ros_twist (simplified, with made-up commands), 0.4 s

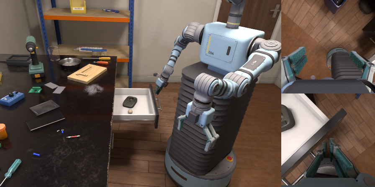R 66 -438 549, 4 -37 -93, -99 -14 2, 8. L 552 212 820, 0 0 -100, 0 -100 0, 120. Camera 1112 505 1355, -59 -63 -51, -75 66 5

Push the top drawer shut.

right_twist: {linear: {x: 0.139, y: -0.111, z: -0.002}, angular: {x: -0.08, y: -0.22, z: -0.04}}
right_gripper: {position: 0.008}
left_twist: {linear: {x: 0.000, y: 0.000, z: 0.000}, angular: {x: 0.00, y: 0.00, z: 0.00}}
left_gripper: {position: 0.120}
